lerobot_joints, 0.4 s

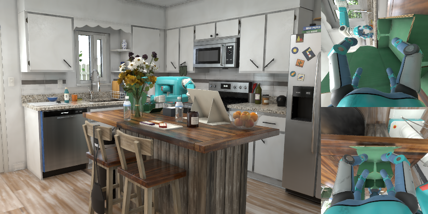R joints 84 71 -79 105 -70 68 93, 457 -233 1040, 1 32 -95, -71 67 22, 45, tips 0 -29 124, 29 0 123, 0 29 123, -29 0 123. L joints 45 55 -50 98 -30 44 138, 455 97 1050, 1 -99 -12, -69 8 -72, 98, tips 0 56 123, 56 0 123, 0 -55 123, -55 0 123. Torso joints 489. Base. Camera 2311 2411 1340, -65 -75 -12, -75 66 0
{"right_j1.pos": 84.0, "right_j2.pos": 70.6, "right_j3.pos": -79.1, "right_j4.pos": 104.8, "right_j5.pos": -69.9, "right_j6.pos": 68.4, "right_j7.pos": 93.1, "right_grip.pos": 35, "right_thumb_x.pos": 0.0, "right_thumb_y.pos": -28.9, "right_thumb_z.pos": 123.6, "right_index_x.pos": 28.8, "right_index_y.pos": 0.0, "right_index_z.pos": 122.9, "right_middle_x.pos": 0.0, "right_middle_y.pos": 29.0, "right_middle_z.pos": 123.5, "right_ring_x.pos": -28.7, "right_ring_y.pos": 0.0, "right_ring_z.pos": 122.9, "left_j1.pos": 44.5, "left_j2.pos": 54.6, "left_j3.pos": -50.1, "left_j4.pos": 97.9, "left_j5.pos": -30.2, "left_j6.pos": 44.1, "left_j7.pos": 138.2, "left_grip.pos": 78, "left_thumb_x.pos": 0.0, "left_thumb_y.pos": 56.1, "left_thumb_z.pos": 123.0, "left_index_x.pos": 55.6, "left_index_y.pos": 0.0, "left_index_z.pos": 123.3, "left_middle_x.pos": 0.0, "left_middle_y.pos": -55.1, "left_middle_z.pos": 123.3, "left_ring_x.pos": -55.4, "left_ring_y.pos": 0.0, "left_ring_z.pos": 123.1, "t1.pos": 488.5, "forward.pos": 0.0, "left.pos": 0.0, "turn_left.pos": 0.0}

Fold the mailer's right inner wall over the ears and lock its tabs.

{"right_j1.pos": 80.2, "right_j2.pos": 70.9, "right_j3.pos": -79.0, "right_j4.pos": 104.2, "right_j5.pos": -69.1, "right_j6.pos": 65.0, "right_j7.pos": 90.0, "right_grip.pos": 35, "right_thumb_x.pos": 0.0, "right_thumb_y.pos": -29.5, "right_thumb_z.pos": 122.9, "right_index_x.pos": 29.3, "right_index_y.pos": 0.0, "right_index_z.pos": 122.2, "right_middle_x.pos": 0.0, "right_middle_y.pos": 29.4, "right_middle_z.pos": 122.9, "right_ring_x.pos": -29.0, "right_ring_y.pos": 0.0, "right_ring_z.pos": 122.2, "left_j1.pos": 43.9, "left_j2.pos": 54.3, "left_j3.pos": -50.1, "left_j4.pos": 97.6, "left_j5.pos": -30.1, "left_j6.pos": 44.2, "left_j7.pos": 137.8, "left_grip.pos": 79, "left_thumb_x.pos": 0.0, "left_thumb_y.pos": 58.1, "left_thumb_z.pos": 123.0, "left_index_x.pos": 55.2, "left_index_y.pos": 0.0, "left_index_z.pos": 123.9, "left_middle_x.pos": 0.0, "left_middle_y.pos": -55.4, "left_middle_z.pos": 123.2, "left_ring_x.pos": -59.2, "left_ring_y.pos": 0.0, "left_ring_z.pos": 123.0, "t1.pos": 488.3, "forward.pos": 0.0, "left.pos": 0.0, "turn_left.pos": 0.0}
